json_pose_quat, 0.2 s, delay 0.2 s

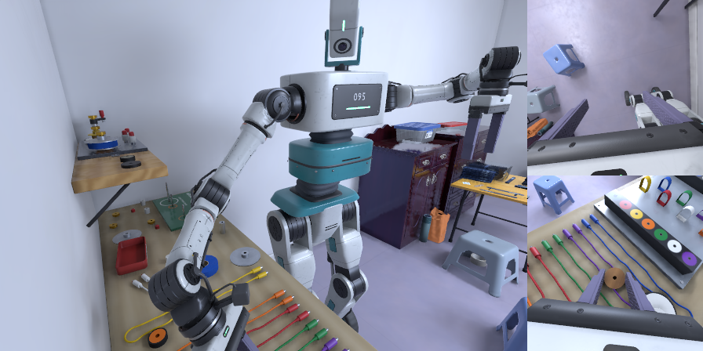R 444 -494 19, 39 40 -83, 72 -70 0, 47. L 349 311 318, 0 0 -100, 0 -100 0, 128. Base. Camera 696 -626 515, -83 45 -32, 49 87 -3
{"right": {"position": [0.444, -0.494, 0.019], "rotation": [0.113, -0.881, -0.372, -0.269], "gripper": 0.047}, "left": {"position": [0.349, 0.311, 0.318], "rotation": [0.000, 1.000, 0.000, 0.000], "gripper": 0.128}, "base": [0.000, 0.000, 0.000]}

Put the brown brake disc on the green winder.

{"right": {"position": [0.444, -0.459, 0.056], "rotation": [0.113, -0.881, -0.372, -0.270], "gripper": 0.038}}
